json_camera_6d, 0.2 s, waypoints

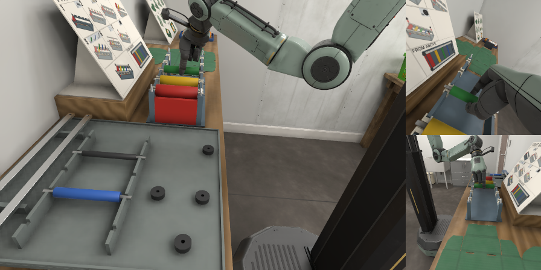R -71 -234 874, -27 80 54, 3 -55 83, 10, tips 19 36 148, 21 75 150, 9 54 76, -14 52 68. Base. Camera 1268, 8 -83 -55
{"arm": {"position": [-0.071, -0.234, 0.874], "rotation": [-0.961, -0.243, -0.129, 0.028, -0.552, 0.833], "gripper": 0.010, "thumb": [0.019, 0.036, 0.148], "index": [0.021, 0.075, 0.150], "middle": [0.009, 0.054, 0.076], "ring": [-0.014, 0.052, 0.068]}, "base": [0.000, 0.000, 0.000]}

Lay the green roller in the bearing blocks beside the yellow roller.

{"arm": {"position": [-0.072, -0.231, 0.875], "rotation": [-0.961, -0.243, -0.129, 0.028, -0.553, 0.833], "gripper": 0.000, "thumb": [0.021, 0.050, 0.144], "index": [0.023, 0.061, 0.145], "middle": [0.009, 0.054, 0.076], "ring": [-0.014, 0.052, 0.068]}, "base": [0.000, 0.000, 0.000]}
